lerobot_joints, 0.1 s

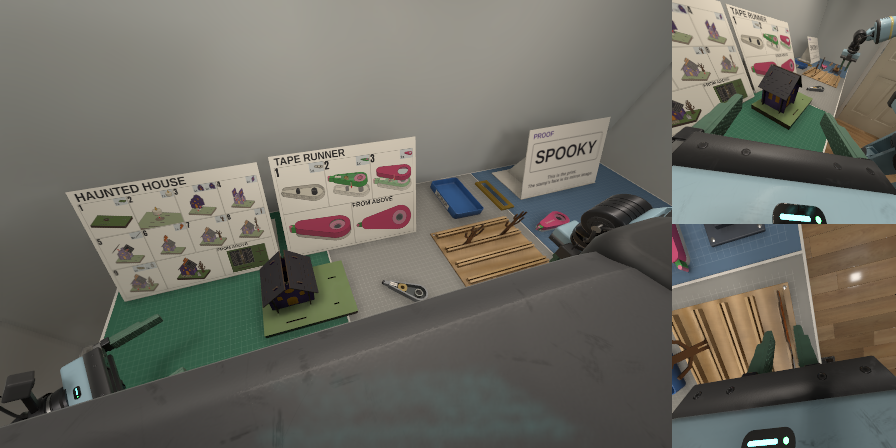R joints 87 101 -108 101 -111 62 -81, 239 -664 86, -1 -26 -97, -100 0 1, 27. L joints -22 27 18 124 110 -63 101, 286 238 160, 45 -88 -14, -89 -46 -1, 109. Torso joints 510. Base. Camera 97 -22 623, 62 -18 -76, -28 -96 0
{"right_j1.pos": 86.7, "right_j2.pos": 100.8, "right_j3.pos": -107.8, "right_j4.pos": 101.1, "right_j5.pos": -111.0, "right_j6.pos": 61.5, "right_j7.pos": -80.6, "right_grip.pos": 25, "left_j1.pos": -21.8, "left_j2.pos": 26.8, "left_j3.pos": 18.3, "left_j4.pos": 123.7, "left_j5.pos": 109.9, "left_j6.pos": -63.3, "left_j7.pos": 100.9, "left_grip.pos": 99, "t1.pos": 509.9, "forward.pos": 0.0, "left.pos": 0.0, "turn_left.pos": 0.0}

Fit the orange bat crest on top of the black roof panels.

{"right_j1.pos": 86.4, "right_j2.pos": 100.4, "right_j3.pos": -108.2, "right_j4.pos": 100.5, "right_j5.pos": -111.0, "right_j6.pos": 60.8, "right_j7.pos": -80.6, "right_grip.pos": 25, "left_j1.pos": -21.8, "left_j2.pos": 26.8, "left_j3.pos": 18.3, "left_j4.pos": 123.7, "left_j5.pos": 109.9, "left_j6.pos": -63.3, "left_j7.pos": 100.9, "left_grip.pos": 99, "t1.pos": 509.9, "forward.pos": 0.0, "left.pos": 0.0, "turn_left.pos": 0.0}
